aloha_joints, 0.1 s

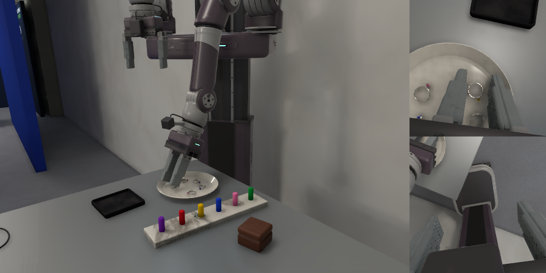R joints -20 5 34 114 0 28 20, 339 -88 314, 0 0 -100, 0 -100 0, 94. L joints -20 50 75 42 163 18 7, 460 26 29, 43 -25 -87, -51 -86 0, 28. Torso joints 928. Camera 1125 357 366, -90 -32 -29, -33 94 -3
[-0.341, 0.881, 1.312, 0.737, 2.840, 0.311, 0.120, 0.30, -0.349, 0.081, 0.594, 1.982, -0.001, 0.485, 0.350, 1.00, 0.928]

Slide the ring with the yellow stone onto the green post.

[-0.342, 0.904, 1.306, 0.722, 2.846, 0.314, 0.115, 0.30, -0.349, 0.080, 0.594, 1.983, -0.001, 0.485, 0.350, 1.00, 0.928]
